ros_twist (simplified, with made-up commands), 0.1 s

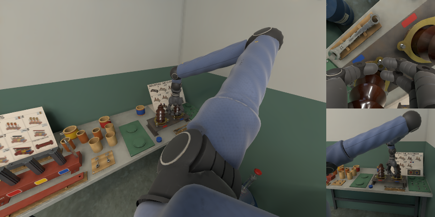R 285 -838 98, 1 0 -100, 97 23 1, 6, tips 0 -18 159, 15 12 160, -15 10 160. Base. Head -68 32. Camera 85 -92 641, 32 -78 -53, -93 -38 0

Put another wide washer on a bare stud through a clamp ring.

twist: {linear: {x: -0.003, y: -0.003, z: -0.027}, angular: {x: 0.00, y: 0.00, z: 0.00}}
gripper: {position: 0.000}
thumb: {thumb_x: 0.000, thumb_y: 0.000, thumb_z: 0.000}
index: {index_x: 0.000, index_y: 0.000, index_z: 0.000}
middle: {middle_x: 0.000, middle_y: 0.000, middle_z: 0.000}
cmd_vel: {linear: {x: 0.000, y: 0.000}, angular: {z: 0.00}}
head: {pan: 0.00, tilt: 0.00}
